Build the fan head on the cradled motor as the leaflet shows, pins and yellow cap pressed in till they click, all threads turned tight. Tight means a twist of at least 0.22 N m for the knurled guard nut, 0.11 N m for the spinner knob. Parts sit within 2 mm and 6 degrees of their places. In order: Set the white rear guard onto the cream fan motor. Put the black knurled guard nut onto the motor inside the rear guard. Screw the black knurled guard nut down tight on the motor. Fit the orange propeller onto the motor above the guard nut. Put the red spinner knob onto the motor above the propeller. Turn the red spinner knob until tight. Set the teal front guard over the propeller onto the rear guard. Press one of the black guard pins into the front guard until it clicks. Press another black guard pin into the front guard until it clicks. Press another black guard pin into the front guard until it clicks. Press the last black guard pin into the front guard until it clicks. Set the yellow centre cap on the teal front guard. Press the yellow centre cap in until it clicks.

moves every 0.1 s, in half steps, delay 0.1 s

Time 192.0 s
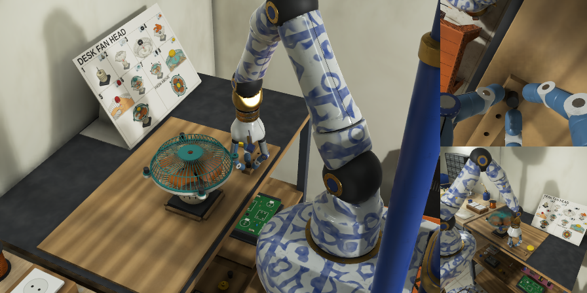C538 R510729527500600499412501548022t500481647i517509647m484509646e528601483

Rt500505500i495498500m504498500
hold
Rt500506500
Rt500505500i495498500m504498500
Rt500501500i496498500m504498500
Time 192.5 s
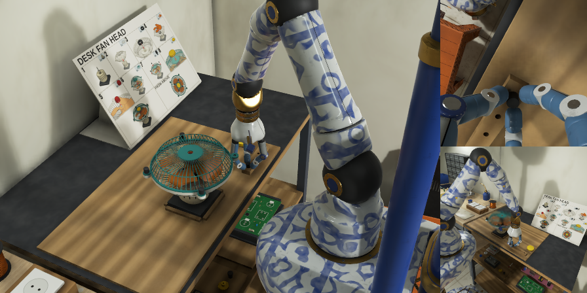C538 R510729527500600499412500548014t500486647i513507647m487508646e528601483

Ri496497500m504498500
Rt500507496i493496496m506496496
R500502500t500520489i479488485m520488486
Rt500529481i468482472m531482473
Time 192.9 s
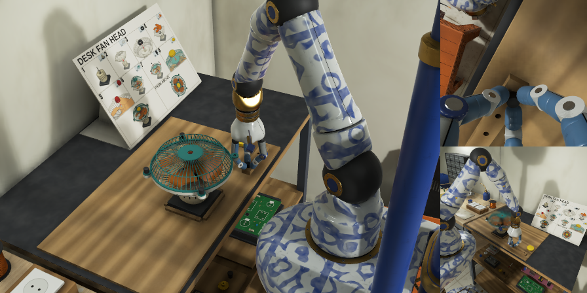C538 R510729527500600499412500548010t500487647i511506647m489506647e528601483

Rt500531479i466480468m534481469
Ri467481469
Rm533480469
hold
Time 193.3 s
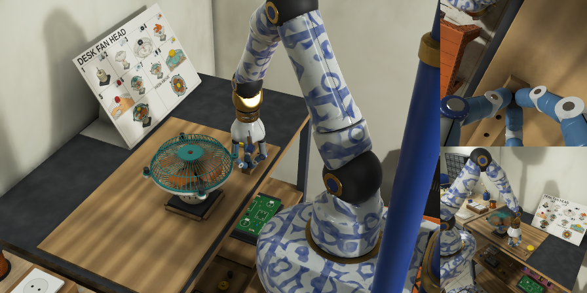C538 R510729527500600499412501548006t500489646i509506645m490507646e528601483

hold
R499478503
R500454504501496502500
R499430503501486502500
R498416496500476500500
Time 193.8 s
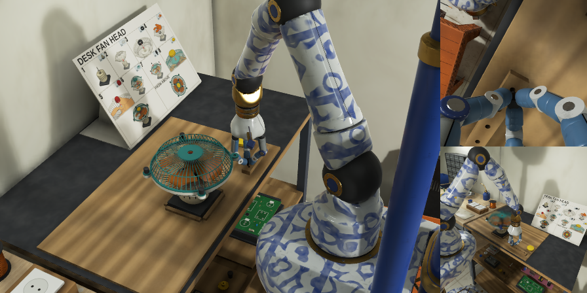C538 R510724528500600500412500547006t500489646i509506645m490507645e530599481

R492408479499460498500
R484406463499446498500
R480410450500440500500
R475416441500440500500
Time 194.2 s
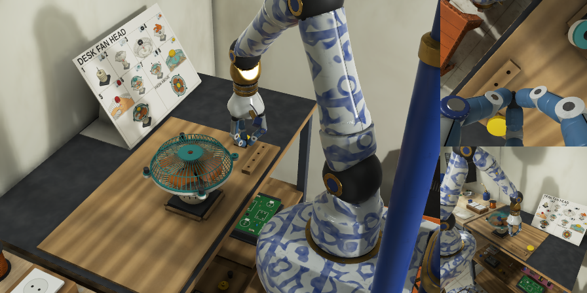C538 R508706524500600500402500522006t500489646i509506645m490507645e537591469

R474440435499446498500
R473466433497454499500
R478492446497472499500i468480470m532478469
R484508463497486499500
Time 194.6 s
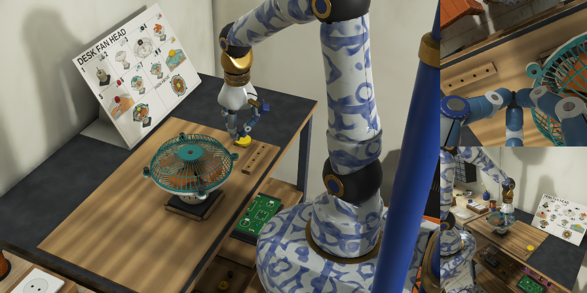C538 R503693511500600500402500482006t500489646i509506645m490507645e544587456

R491510482
hold
hold
hold
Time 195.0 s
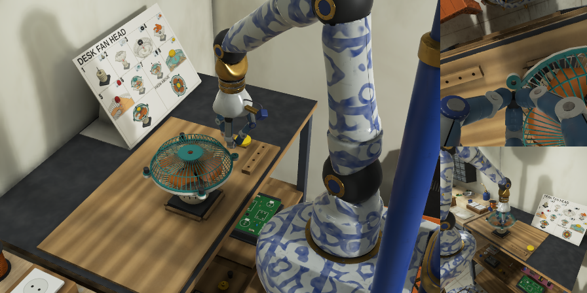C538 R501694506501600499403500476006t500489646i509506645m490506645e544587455

hold
R502504499501500502500
R503508496504500503500
R504510496504500504500
R503512496
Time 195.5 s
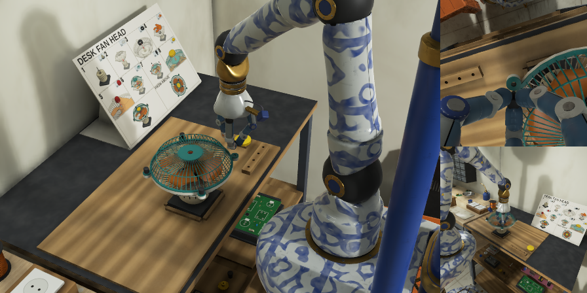C538 R501695506500600500403500476006t500489646i509506645m490506645e545587454

R500512500
R500510500
R500510500
R500510500
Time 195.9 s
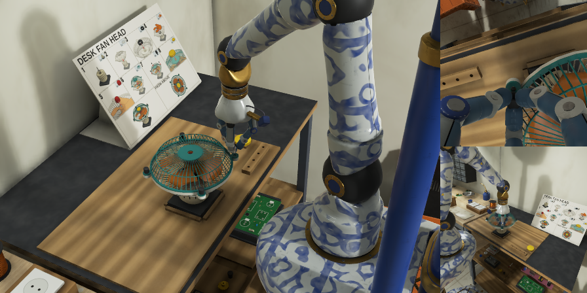C538 R501697505498600501403499476006t500489646i509506645m490506645e545587455

R500508500
R500506500
R500504500
R500506500
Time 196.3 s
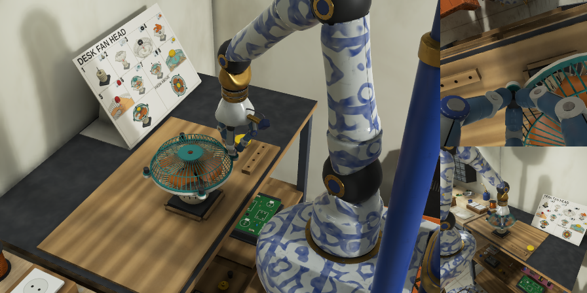C538 R501699505498600502403499476006t500489646i509506645m490506645e544587456

R500508500
R500510500
R500512500
R500512500
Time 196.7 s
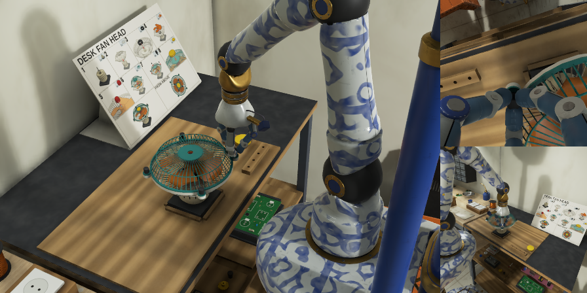C538 R501700505498600502403499476006t500489646i509506645m490506645e543587456

R502514499
R502516499
R500516500
R500514500
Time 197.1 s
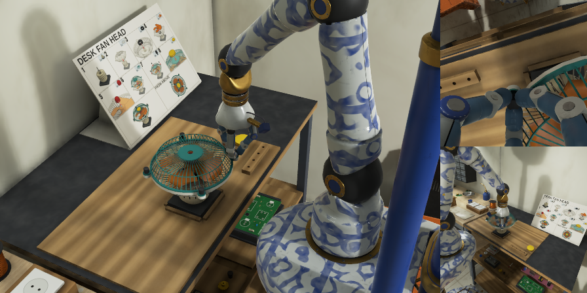C538 R501702505498600502403498476006t500489646i509505645m490506645e543587457

R500516500i467481470m533481470
R500518500
R500500500
hold
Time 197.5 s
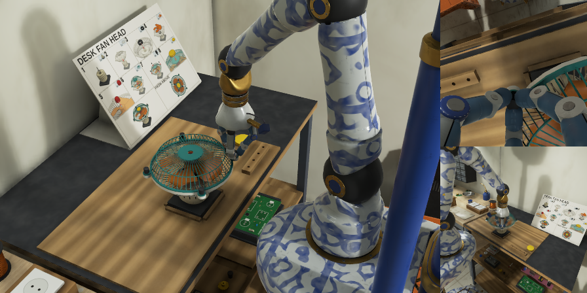C538 R501702505498600502403498476006t500489646i508505645m490506645e542587457

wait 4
R500498500
R500496500
hold
hold
Rt500517490i479488485m520487486
Rt500502499i498499499m502499499
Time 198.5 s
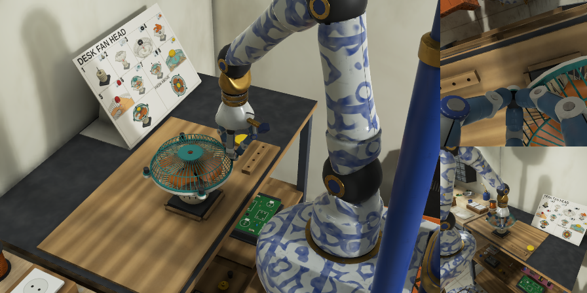C538 R501702505498600502403499476006t500489646i509506645m490507645e543588457

Rt500499500i501500500m499500500
Rt500499500i501501500m499501500
Rt500499499i501501499m499501499
Rt500498499i501501499m499501499
Rt500497499i502501499m498501499
hold
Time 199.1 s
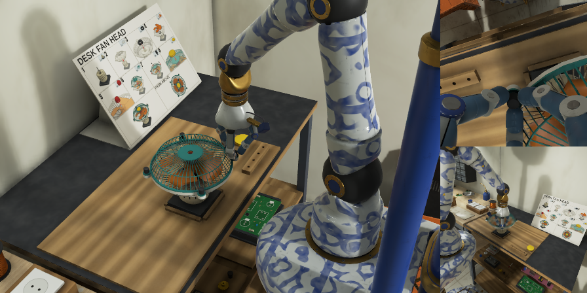C538 R501701505498600502403499476014t500485646i512508645m487509645e543587457

Ri502501501m499500501
Rt500499501i502501501m499500501
Rt500499501i502501501m499500501
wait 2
R501484506
R504468516t500497500i503501500m497502500
R506468535506502504500t500491500i508504500m492504500
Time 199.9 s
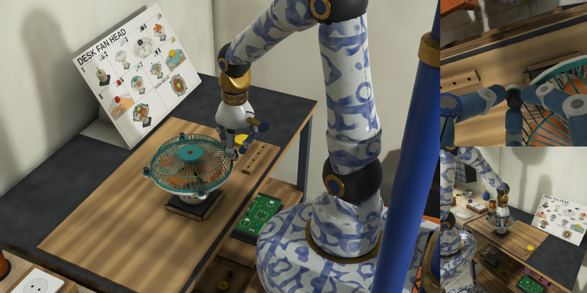C538 R501700506498600502403499476018t500483646i514509646m486509646e543587456

R508478552513504509500t500486500i512507500m487507500
R507486564521504516500t500483500i515509501m485509501
R510492569530506521500i512507501m488507501
R512500570541508524500t500493500m493504500
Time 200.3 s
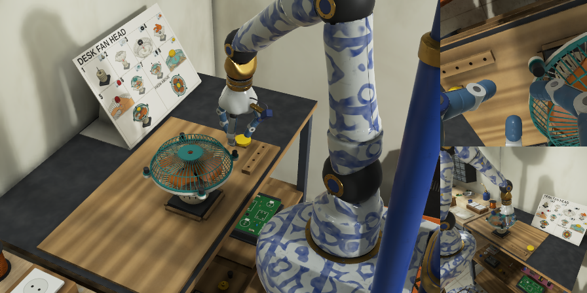C538 R502695516492599510403494478044t500469647i525515646m474515646e546587455

R511508568546510526500
R511520566540510522500
R509530563530510516500
R508540561513510507500
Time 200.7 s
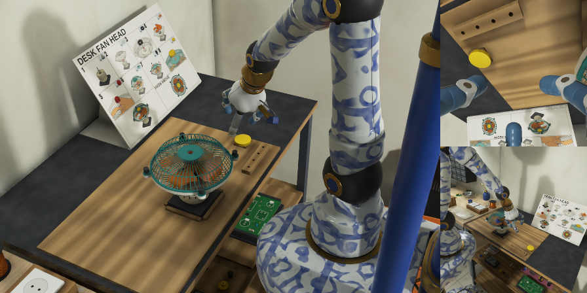C538 R504696531478589539403484481059t500462647i532519647m468519646e548587454

R509544558495510498500
R506550557477510489500
R503552555464510482500
R503552555458510478500
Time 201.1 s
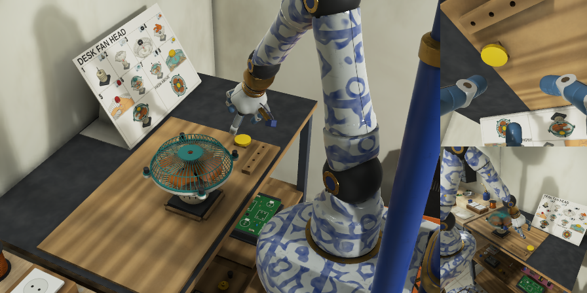C538 R506706544481590538402484488060t500462647i532519647m468519646e541591469

R503550552456508479500
R502546544461506484500
R503542537469504486500
R502538526480502492500
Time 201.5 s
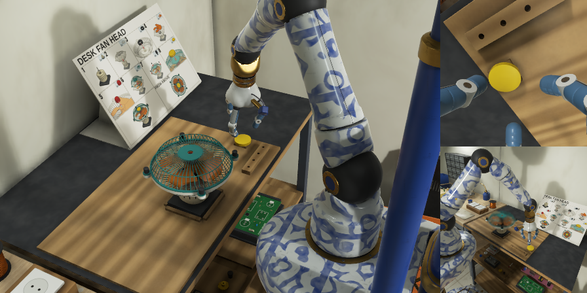C538 R507716554496600509400496497060t500462647i532519647m467519646e531603489

R501534515491500496500
R501520506
hold
hold
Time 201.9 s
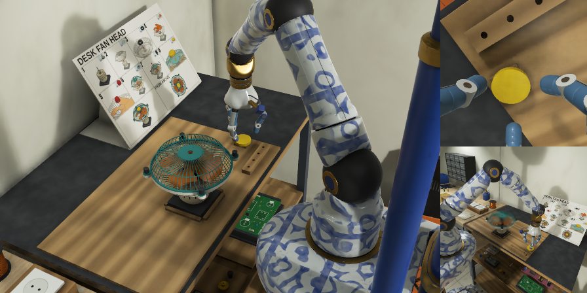C538 R508723557501600499400501498060t500462647i532519647m467519646e528611497

hold
R501516502
R504534503
R503538501
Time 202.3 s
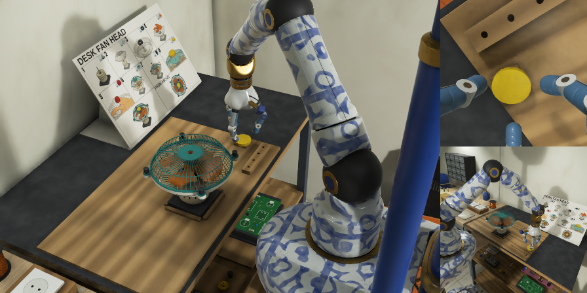C538 R508724557500600499400500498060t500462647i532519647m467519646e528612498

R502530499
R502516499
hold
hold
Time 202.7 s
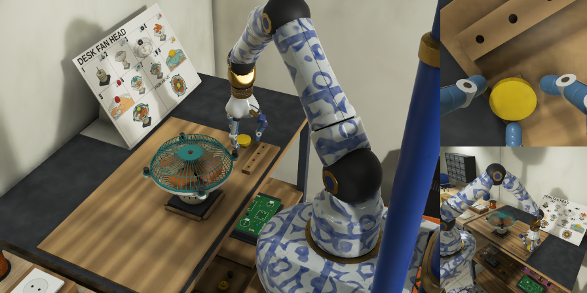C538 R508731558500600499400500498060t500462647i532519647m467519646e527615500

Rt500503500i497498500m502499500
Rt500508500i495497500m507496500
Rt500505500m508495500
Rt500505500i495497500m504498500
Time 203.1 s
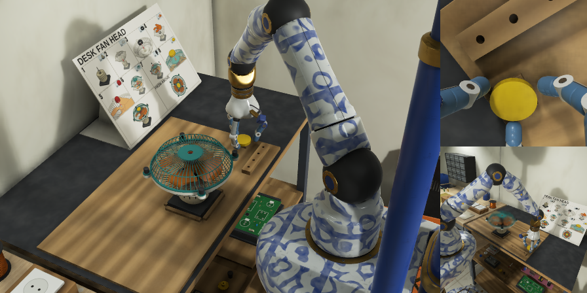C538 R509730558500600499400500498051t500467647i529517647m471517646e527615500

Rt500505500i495497500m504498500
Rt500508498i490494497m509495497
Rt500519492i477486488m523486488
Rt500528486i466480477m534480478
Rt500524489i470482482m530483483
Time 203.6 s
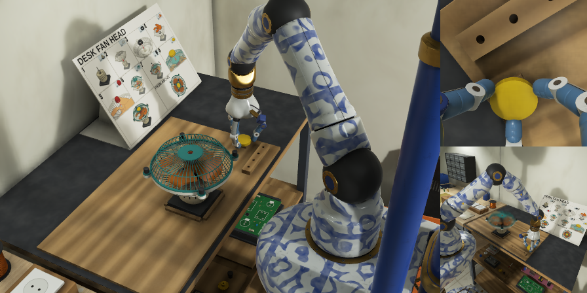C538 R509730558500600500400500498042t500471646i525515647m475515646e527615500

Rt500522490i471483484m528484484
Ri472484484
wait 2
R498478496
R493456490
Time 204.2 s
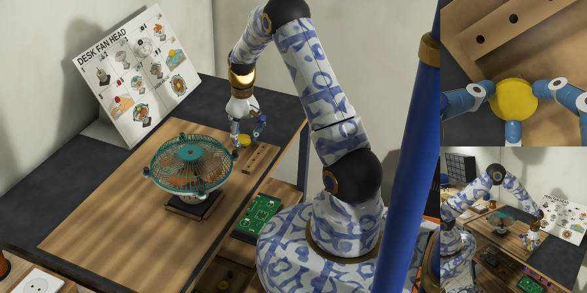C538 R509730558500600499400500498041t500472646i525515646m475514646e527615500

R483436470
R473426455
R469420446
R467418443
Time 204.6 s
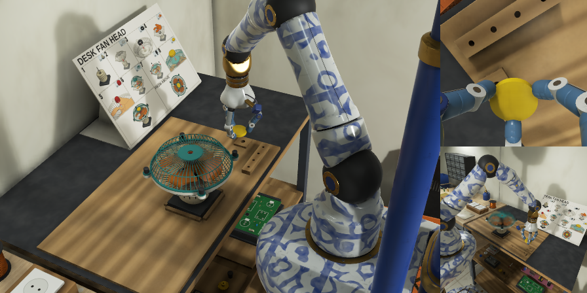C538 R504716551500600500400500498041t500472646i525515646m475514646e528607492

R465418439
R464418435
R463420434
R461426430i472483484m529485484
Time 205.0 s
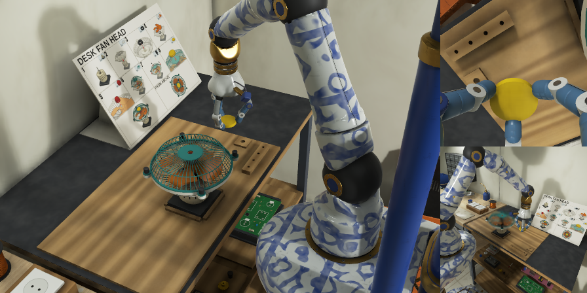C538 R497699538500600500400500499041t500472646i525515646m475514646e531597478

R455438424
R451452415497500499500
R447472408
R447488408
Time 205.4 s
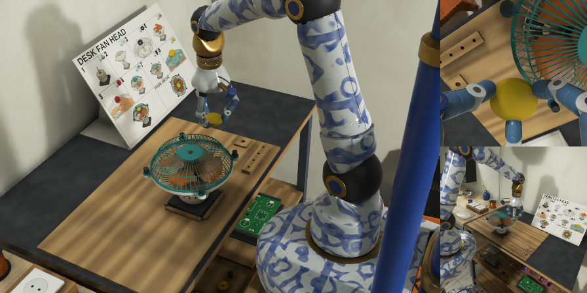C538 R487687521500600500400500499041t500472646i525515646m475514646e534591466

R453498414497500499500
R456500421
R465500439
R476498456
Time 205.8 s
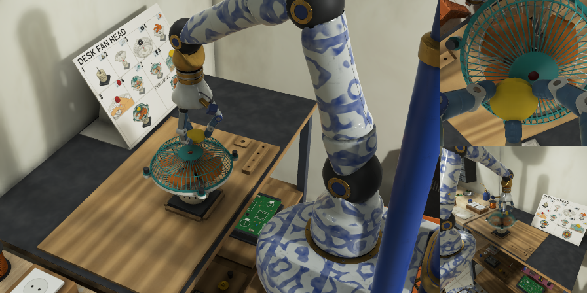C538 R477686504501600500400501499041t500472646i525515646m475514646e534590459

R487500478
R496500493
R500500500
hold
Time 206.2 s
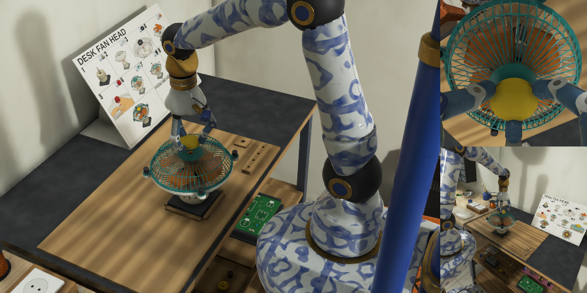C538 R474686499501600499400501499041t500472646i525515646m475514646e534589458

hold
R501502502
R501504502
R501506502
R499508503
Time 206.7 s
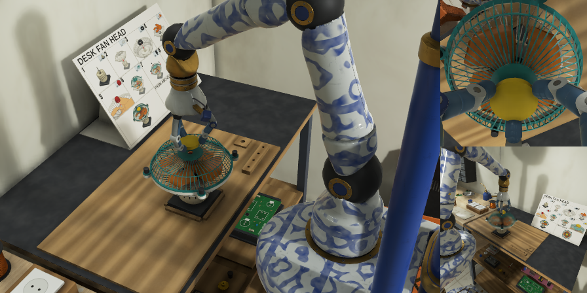C538 R475687500500600499400500499041t500472646i525515646m475514646e534590458

R500510500
R500512500
R500510500
R500510500
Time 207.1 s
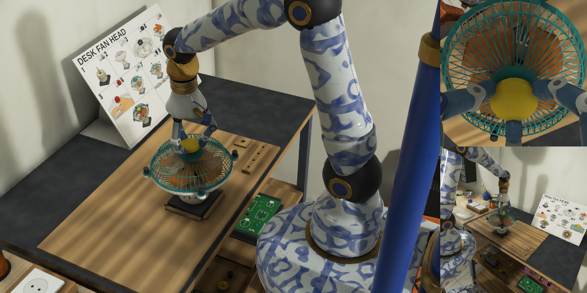C538 R475689500501600499400501499041t500472646i525515646m475514646e533590459

R500510500
R500510500
R500510500
R502510499i472484484m529486484
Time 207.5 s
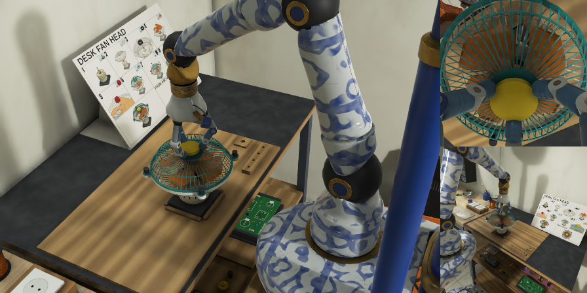C538 R474691500500600499400500499041t500472646i525515646m475514646e532590459

hold
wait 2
R498500501t500517493i477487489m523488489
Rt500506498i492495497m508496497
Rt500499500i500500501m499500500
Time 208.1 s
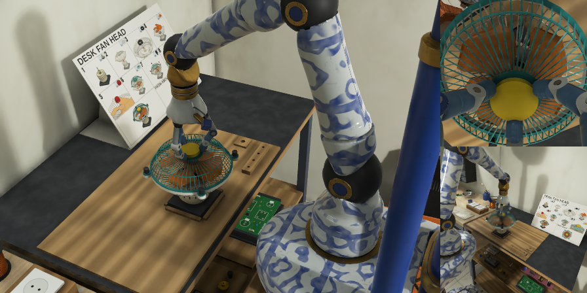C538 R474693500500600499400500499041t500472646i525515646m476515646e532590459

Rt500499500i501501500m499501500
Rt500499500i501501500m498501500
Rt500498500i501501500
Rt500497500i502501500m498501500
Rm498501500
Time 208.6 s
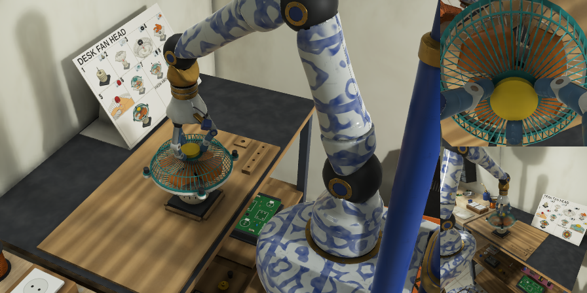C538 R474693500500600499400500499047t500469646i528516646m473516646e531590459

Ri502502500
hold
hold
R500492500
R500484500i500499500
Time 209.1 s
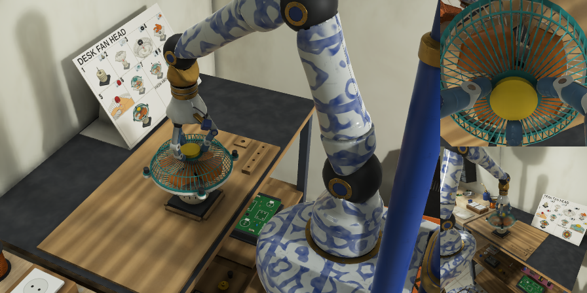C538 R474693500500600499400500499051t500467646i530518647m472517646e531590460

R500482500
R500484500t500499500m499500501
R500488500m498500501
hold
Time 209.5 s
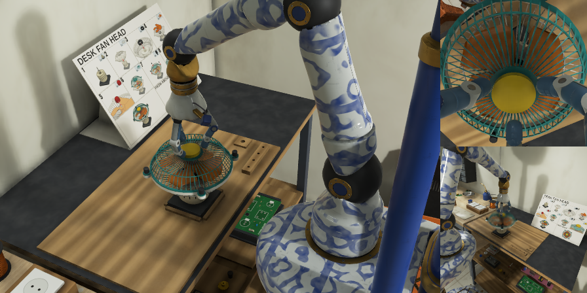C538 R474689500500600499400500499051t500467646i530517647m471517646e533590459

Rt500499500i501501500
hold
Rt500502500i498499500m503499500
Rt500508500i492496500m507496500
R500500500t500511500i490494500m511494500
Rt500511500i490494500
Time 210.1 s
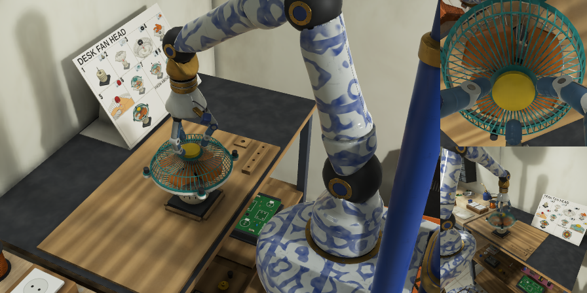C538 R474689500500600499400500499048t500468646i528516647m472516647e533590458

Rt500507498i490494496m510494496
Rt500501500i499499500m502499500
R500500500t500503499i495497498m505497498
Rt500513495i484491492m516491492
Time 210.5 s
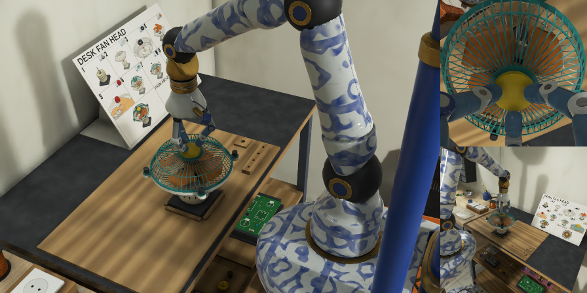C538 R474689500500600499400500499025t500478645i517510645m483510645e533590458

Rt500500501i501501501m499500501
Rt500507498i491495496m509495496
Rt500493503i509505505m490506505
R500500500m493504503
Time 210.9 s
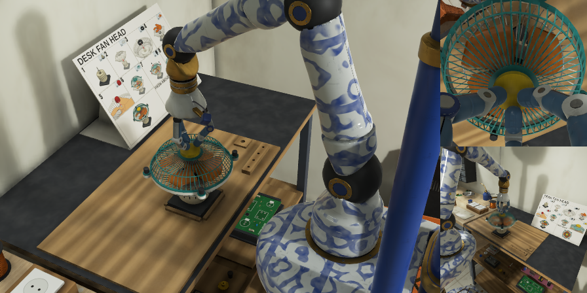C538 R474689500500600499400500499013t500483645i512507643m489506643e533590458

hold
Rt500498501
R500502500
hold
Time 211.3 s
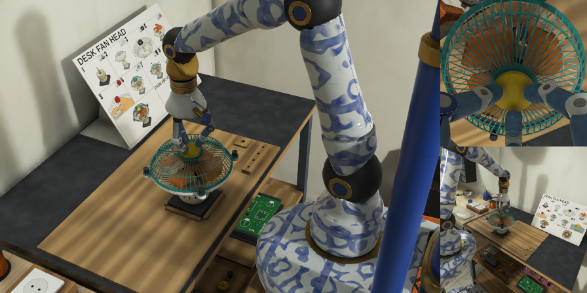C538 R474689500500600499400500499025t500479646i517510646m483510646e533590458

hold
R500504500
R500506500
R500508500
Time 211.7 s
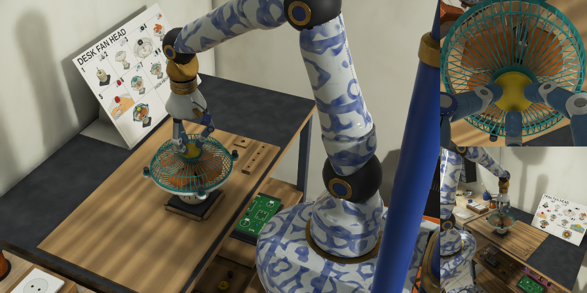C538 R474689500500600499400500499025t500479646i518510646m482510646e533590459

R500506500
R502508499
R502510499
R500512500i501501501
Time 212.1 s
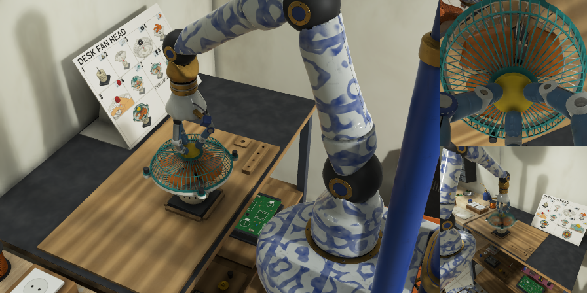C538 R474690500500600499400500499025t500479646i518510646m482510646e532590459

R500512500
Rm499501501
hold
Ri501502501
hold
R503510501m498501502
R504494503
R507476510502500499500t500496501i504504502m495503502
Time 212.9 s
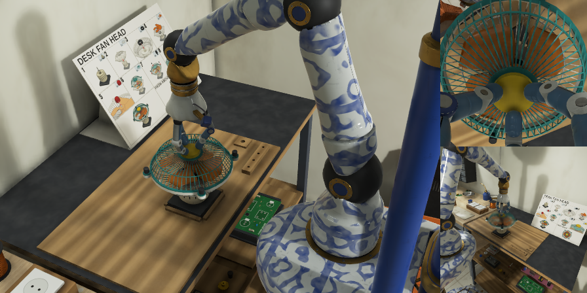C538 R474690500500600499400500499026t500479646i518510646m482511646e532590459

R520460532506500504500t500491500i509505500m491505500
R537454556513500507500t500486500i512506500m488507499
R547458573521500514500t500483500i514507499m486508499
R552460577529500519500t500482500i515508500m485509500
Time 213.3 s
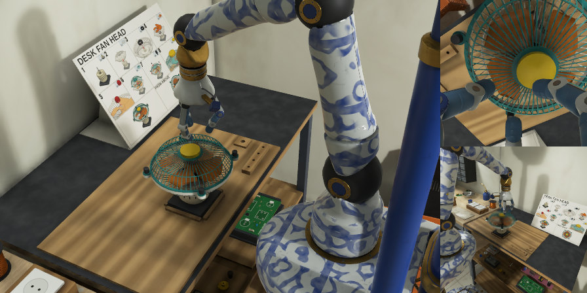C538 R480682508496600506400496498048t500468647i527516647m472516647e537588457

R553462576535500521500t500487500i512507500m488507500
R553464574538500523500
R547470568537500524500
R539476556533502522500
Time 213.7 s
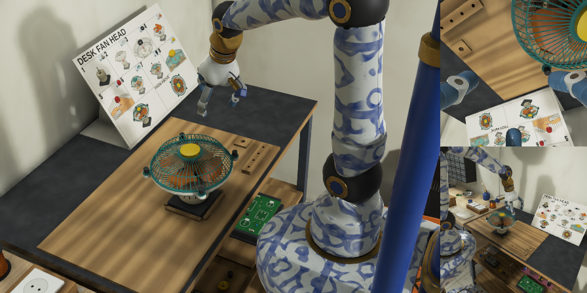C538 R491675525480593530402481495078t500453647i540523647m459524647e549586449

R529482541526502516500
R519488529518500509500
R511494517509500504500
hold
